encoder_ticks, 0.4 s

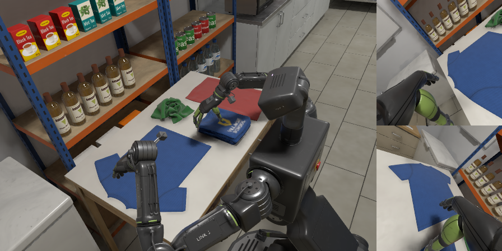R joints 75 58 -60 120 82 -73 16, 438 -161 991, -1 0 -100, 71 70 -1, 96, tips 15 -12 123, 21 106 124, 4 106 125, -13 107 122, -28 104 102. L joints 76 68 -40 118 75 -99 41, 440 319 1089, 0 0 -100, -100 0 0, 96, tips 15 12 123, 21 -106 124, 4 -106 125, -13 -107 122, -28 -104 102. Torso joints 374. Base. Camera -157 721 1872, 49 -59 -64, -82 -57 -10
2902,2702,1360,3415,2976,1215,2231,96,15,-12,123,21,106,124,4,106,125,-13,107,122,-28,104,102,2910,2819,1592,3385,2903,926,2512,96,15,12,123,21,-106,124,4,-106,125,-13,-107,122,-28,-104,102,374,0,0,2048

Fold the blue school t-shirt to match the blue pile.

2884,2693,1350,3406,2953,1232,2228,68,15,8,124,21,86,126,4,86,125,-12,86,122,-27,91,108,2887,2808,1581,3448,2885,929,2579,68,15,-8,124,21,-86,126,4,-86,125,-12,-86,122,-27,-91,108,374,0,0,2048
